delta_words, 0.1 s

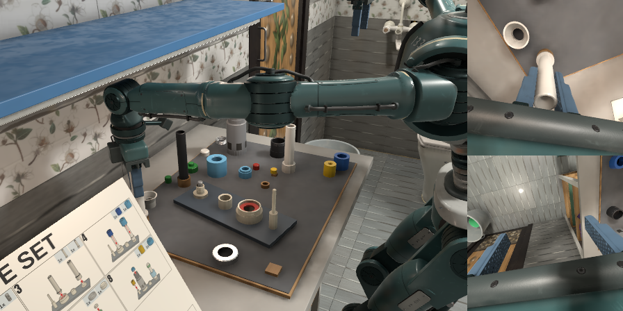R 372 236 1282, 0 100 0, -45 0 -89, 110. L -217 478 782, 0 100 0, 42 0 -91, 23. Base. Camera 1427, -1 46 89, 100 1 0

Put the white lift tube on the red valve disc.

R right 0 L right 10 up 13 near 1 tipaway 0 close 4 B500500500
